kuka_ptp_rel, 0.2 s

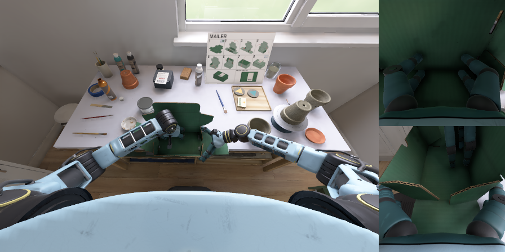R joints 32 48 -73 92 123 -38 -3, 380 -49 775, -1 87 -50, 100 1 0, 112, tips 18 -91 115, 19 88 117, -19 90 117, -19 -90 117. L joints 27 27 -57 104 -153 89 147, 427 91 771, 22 0 -98, 0 100 0, 70, tips 18 43 131, 19 -43 131, -19 -43 131, -19 43 131. Torso joints 711. Base. Head 1 59. Camera 117 -1 1395, 51 1 -86, 1 -100 0

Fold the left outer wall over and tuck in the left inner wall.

R: PTP_REL {A1 0.31, A2 0.19, A3 0.24, A4 -0.05, A5 0.15, A6 -0.48, A7 0.15}
R: SET_thumb({thumb_x -0.2, thumb_y 1.8, thumb_z 2.1})
R: SET_index({index_x 0.0, index_y -3.6, index_z 2.1})
R: SET_middle({middle_x 0.0, middle_y -3.6, middle_z 2.8})
R: SET_ring({ring_x 0.0, ring_y 3.5, ring_z 2.8})
L: GRIP(73.2)
